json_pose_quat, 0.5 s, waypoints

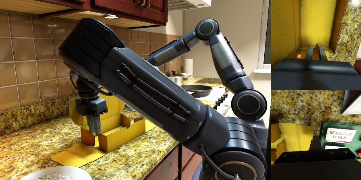R 507 -233 45, -1 2 -100, 5 -100 -2, 0. L 512 123 64, 0 -13 -99, -100 10 -1, 20. Base. Camera 6 635 341, 54 -82 -19, -84 -54 -2
{"right": {"position": [0.507, -0.233, 0.045], "rotation": [0.009, -1.000, -0.023, 0.005], "gripper": 0.000}, "left": {"position": [0.512, 0.123, 0.064], "rotation": [0.044, 0.671, -0.739, 0.046], "gripper": 0.020}, "base": [0.000, 0.000, 0.000]}

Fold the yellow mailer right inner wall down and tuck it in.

{"right": {"position": [0.512, -0.247, 0.033], "rotation": [-0.001, -0.999, -0.031, 0.019]}, "left": {"position": [0.511, 0.124, 0.055], "rotation": [0.046, 0.671, -0.739, 0.043], "gripper": 0.023}}
